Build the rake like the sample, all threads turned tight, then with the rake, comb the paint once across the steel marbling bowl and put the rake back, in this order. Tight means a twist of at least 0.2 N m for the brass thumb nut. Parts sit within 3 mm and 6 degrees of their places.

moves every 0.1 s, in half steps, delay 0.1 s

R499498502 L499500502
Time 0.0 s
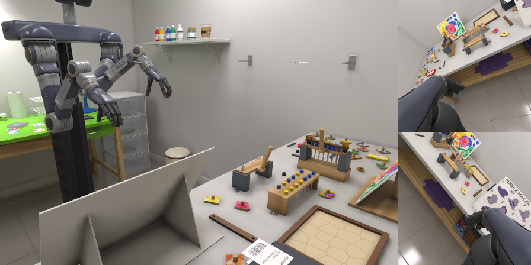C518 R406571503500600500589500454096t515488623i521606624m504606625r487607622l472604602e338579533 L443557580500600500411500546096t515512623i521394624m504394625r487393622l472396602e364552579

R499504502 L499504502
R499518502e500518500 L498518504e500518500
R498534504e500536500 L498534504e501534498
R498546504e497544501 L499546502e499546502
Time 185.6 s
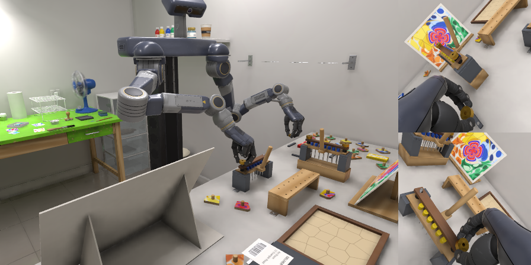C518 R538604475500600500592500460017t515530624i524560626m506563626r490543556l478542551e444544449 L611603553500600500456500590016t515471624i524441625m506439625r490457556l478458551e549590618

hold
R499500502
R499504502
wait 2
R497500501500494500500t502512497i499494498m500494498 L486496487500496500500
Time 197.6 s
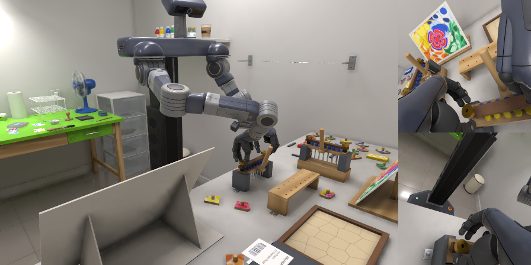C518 R538604475499600501464499593031t515524625i524570625m506570625r490540566l479539560e477541455 L565604500500600500413500549031t515476625i524431625m507430625r490460566l478461559e560588582

L500500496
hold
L498498499
hold
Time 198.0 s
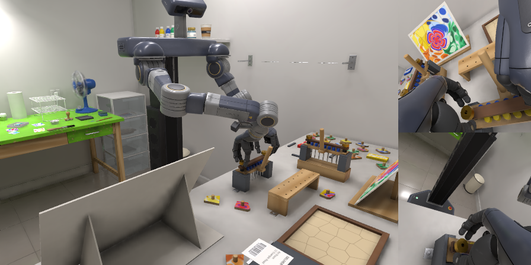C518 R538604475499600500464499593031t515524625i524570625m506570625r490540566l479539560e477541455 L565604499500600500413500549031t515476625i524431625m507430625r490460566l478461559e560588581

hold
Rt500501500m500499500 Lt500498500m500501500
Rt500505500i500495500m500495500 Lt500494500i500504501m500505500
Rt500505500
Rt500505500i500495500m500495500 Lt500495500i500505500m500505500
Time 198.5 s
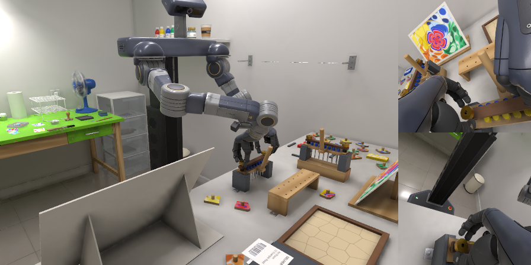C518 R538604475499600500464499593025t515526625i524566625m506566625r490540566l479539560e477541455 L565604499500600500413500549024t515473625i524433626m507434625r490460566l478461559e560588581

Rt500500499i500495500m500495500 Lt500500499i500507500m500505500
Rt500499500i500495500m500495500 Li500507500m500505500
Ri500495500m500495500 Li500506500m499500500
Ri500495500m500499500 Lt500494499i499501499m499501499
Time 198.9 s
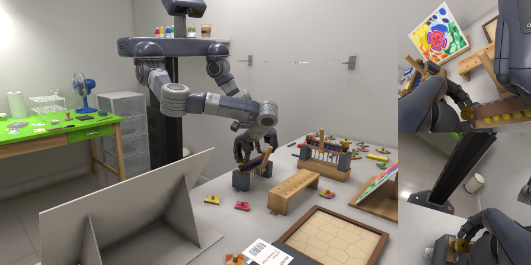C518 R538604475499600500464499593021t515525625i524561626m506560626r490540566l479539560e477541455 L565604499500600500413500549021t515474624i524440626m506437626r490460566l478461559e560588581

Rt500505499i499499500m500499499 Lt501488497i499502498m500503498r500500498l501500499
Rt501511498i499498499m500497498r500500498l500500498 Lt501486497i499503498m500505498r500500497l501500497
Rt501515496i499496498m500494497r500500497 Lt501490498m500504499
R499500502498530499500t501511497m500495498l501500497 L499498502500530500500t500490498i499505498m500505498r500500497l501500497
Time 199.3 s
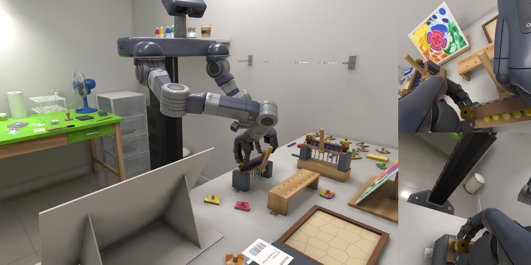C518 R538604475499600500466500594018t515528624i524561625m506560625r490540564l479539558e477541455 L565604499500600500414500551019t515471624i524438625m506437625r490460563l479461557e560588581

R497500501498578499500t501511497i499494498m500494498r500500497l501501497e427514476 L499500502500578500500r500500497e509504559
R497500501500606500500r500500497 L499500502500606500500t500489497l500500498
R497500501500614500500t502512497i499493498m500493498l501500498e386520481 L498498504500614500500t500487497i499505499r500500497l500500498
R497500501500614500500t503513497m500492497r500501497l500500498e387510488 L499500502498614499500t500486496i499507498m500505498l500500498
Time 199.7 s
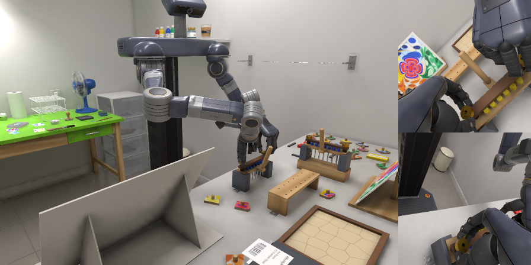C518 R538604475499600499532501595018t514528624i524560625m506561625r490540561l479540555e458545450 L565604500500600501464499593019t516471624i524438625m506437625r490460560l479461554e563587593

R496500500501610498500t503515497i499492498m500491497l500500498 L499500502497610501500t500486496m500506498r500499497l500499498
R496500500501600498500r500501497l500500498e421484495 L501500503499600502500l500499498
R496500500500586500500t504514496l500501498 L500498500499586502500r500499498
R496502500500576500500i498492497m499490496r500501498e467474496 L500498500497576501500r500499498l500499499
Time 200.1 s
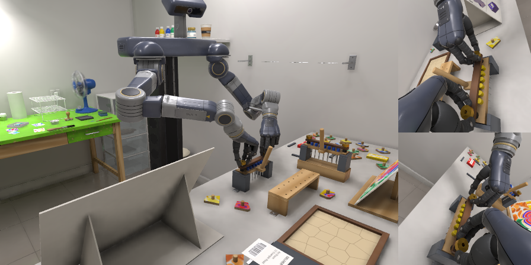C518 R538604475500600500588500548017t514529624i525561626m507561626r490541558l479540553e441542449 L565604500500600501536499593018t516471624i524439625m507438625r490459558l479460552e574578595

R495502502500572500500e473512506 L500500500498572499500
R494502504499572502500e479570523 L500500500500574500500
R494502504499576502500r500501499l500501499e491598535 L498500499500578500500t499486496m499506498r499498499l500499499
R495502502500582500500 L498500499500580500500
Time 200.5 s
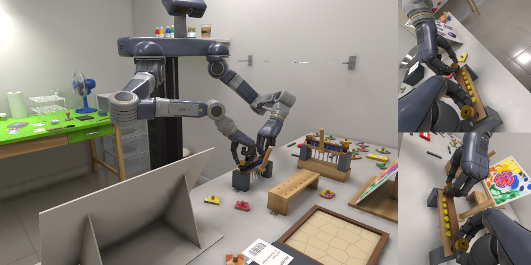C518 R538604475500600500599500488017t515529624i525561625m506561626r490542556l478541551e436553453 L565605500500600500584500554018t517471624i524438625m506439625r490458556l478458551e581570587

R495502502500592500500 L497500501500590500500
R495502502499600502500 L497500501500602500500
R495502502499608502500e589556531 L497500501500608500500
R495502502499608502500e604534527 L497500501500608500500t497487496
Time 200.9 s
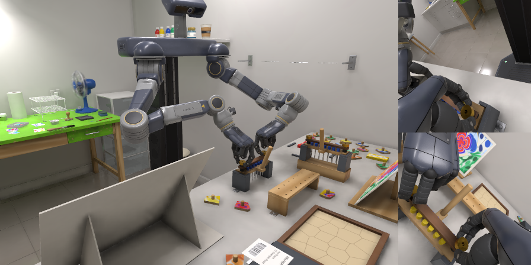C518 R538605474501600501571500430017t516529624i525561626m506561626r490542556l478542551e447567460 L565605500500600499600500492017t517471624i524438625m506439625r490457556l478458550e583560569

R494500504499574502500 L498498499502574501500
R496500505499530502500e537500506 L496498500503532499500
Rt500512497i497490497 L496498500
hold
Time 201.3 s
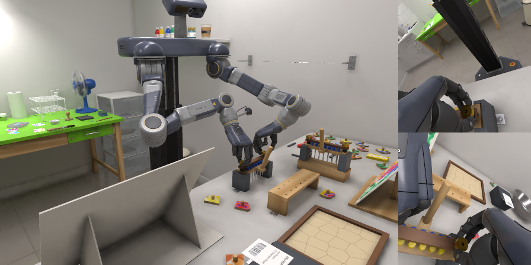C518 R538605474501600500544500410017t517529624i525561626m506560626r490542556l478542551e457568462 L565605500500600500591500459017t516470624i524438625m506438625r490457556l478458550e582555560

R497498501500500500500 L496498500500500500500
hold
hold
Rt499513496m500492496
R497498501500500500500
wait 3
